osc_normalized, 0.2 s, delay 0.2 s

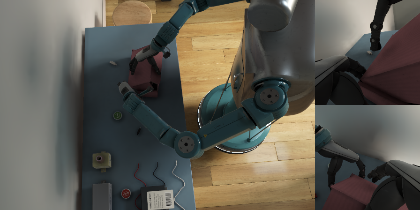R 555 30 127, -7 42 -90, 100 3 -7, 96, tips 16 -16 122, 21 106 124, 4 106 125. L 608 96 56, -21 -31 -93, -82 57 0, 80, tips 15 0 124, 21 -96 125, 4 -94 125. Base. Camera 434 581 1221, 4 -34 -94, -99 -10 -1

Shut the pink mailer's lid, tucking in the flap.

[0.022, -0.004, 0.018, 0.014, -0.227, -0.003, -0.91, -0.001, 0.007, 0.002, 0.000, 0.000, 0.000, 0.000, 0.000, 0.000, 0.000, 0.000, 0.000, 0.000, 0.000, 0.000, -0.66, 0.000, 0.000, 0.000, 0.000, 0.000, 0.000, 0.000, 0.000, 0.000, 0.000, 0.000, 0.000]
